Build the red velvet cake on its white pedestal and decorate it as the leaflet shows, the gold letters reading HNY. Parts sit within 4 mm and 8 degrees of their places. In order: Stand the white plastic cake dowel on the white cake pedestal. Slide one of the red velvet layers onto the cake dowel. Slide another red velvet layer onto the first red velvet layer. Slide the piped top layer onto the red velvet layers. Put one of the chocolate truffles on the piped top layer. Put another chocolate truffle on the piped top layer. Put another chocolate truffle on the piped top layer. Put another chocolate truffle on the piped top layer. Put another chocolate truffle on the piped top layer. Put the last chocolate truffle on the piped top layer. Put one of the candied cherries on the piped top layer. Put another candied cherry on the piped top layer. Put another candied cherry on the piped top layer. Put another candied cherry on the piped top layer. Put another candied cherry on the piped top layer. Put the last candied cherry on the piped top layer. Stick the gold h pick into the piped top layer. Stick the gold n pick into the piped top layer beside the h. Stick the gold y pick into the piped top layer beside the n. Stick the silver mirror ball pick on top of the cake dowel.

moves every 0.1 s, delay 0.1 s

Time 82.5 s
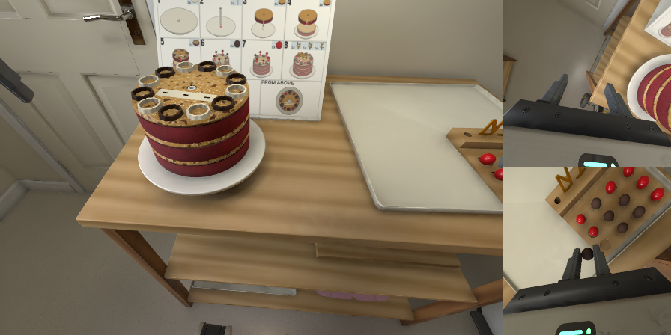C548 R608569316525588540585500447023e629523231 L404546324496597526599500515068e373524255

R440474519499485500500
R440474519500485501500
R440473519500485501500
R440473519500485500500e478470539
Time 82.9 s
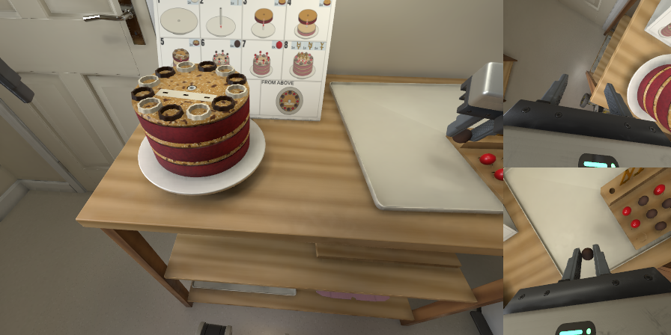C548 R584559323516588544594500465023e626514244 L405546324496597526599500515068e373524255

R440474518500485500500e474470537
R440474518501485501500e471474535
R439475519501485501500e467477535
R439476519500485500500
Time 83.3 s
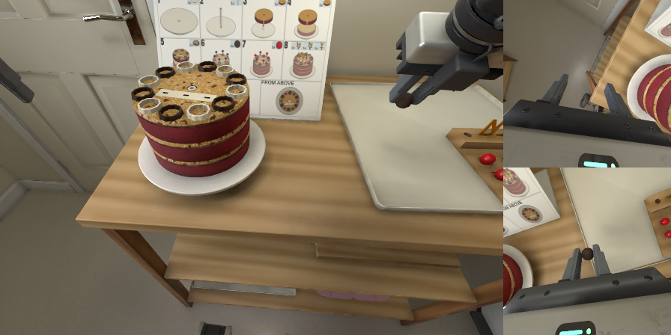C548 R554546332505588547599500490023e611499265 L404546324496597526599500515068e372524255

R438477519500485500500
R438480518500485501500
R437482518500485501500
R437485519501485500500e454492526
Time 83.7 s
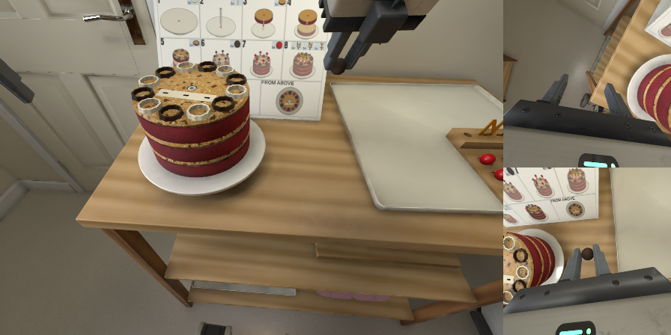C548 R527537340494589546599500513023e592494279 L404546324496597526599500515068e372524255

R436489519501484500500e452495523
R436493519500483501500e450501522
R436498520500483501500
R438503519501484500500
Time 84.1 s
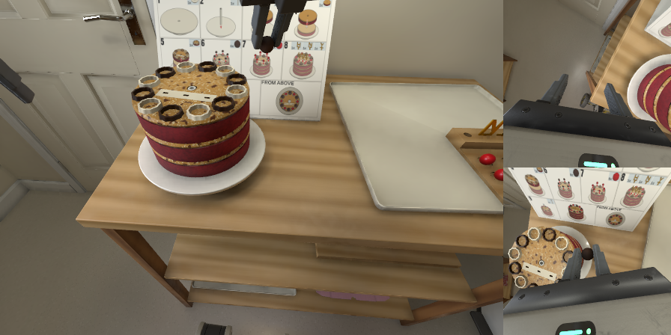C548 R498533348483589543593500537023e569494289 L404546324496597526599500515068e373524255

R444507517501486500500
R459508513501491501500
R475507508501495501500
R489503505
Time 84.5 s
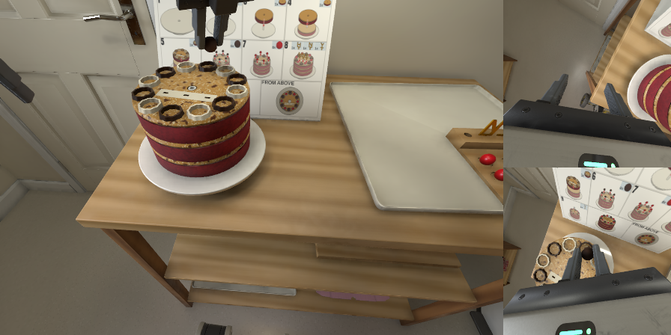C548 R479537353476589540586500551023e552499293 L405546324496597526599500515068e373524254

hold
R501500501501500500500
R501500500
hold
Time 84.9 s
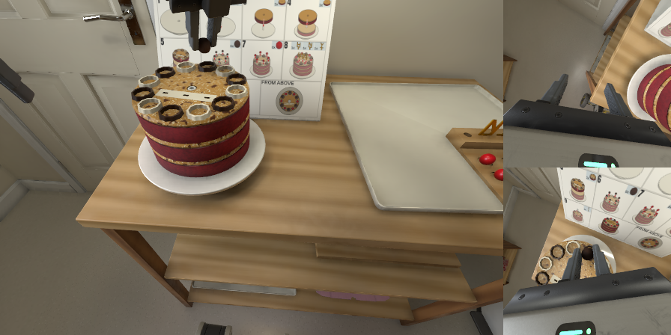C548 R478537354476588540586500551023e551499293 L405546324496597526599500515068e373524254

hold
R500504500
R500508500
R501513500
R501515500
